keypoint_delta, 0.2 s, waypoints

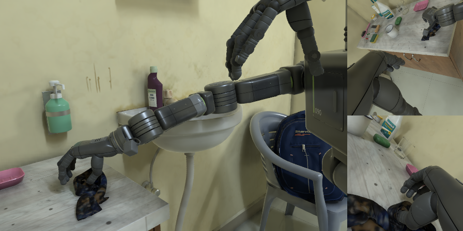R -255 292 568, -45 89 -3, -89 -45 -7, 34, tips 17 22 124, 21 71 125, 4 70 125, -13 68 122, -28 71 109. L 148 23 377, 0 100 0, 100 0 -7, 96, tips 15 12 123, 21 -106 124, 4 -106 125, -13 -107 122, -28 -104 102. Camera 1185, -1 23 97, 100 4 0

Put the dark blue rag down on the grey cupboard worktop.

R500500500504502500496498500t499501500i500499500m500499500r500500500l500500500 L500500500
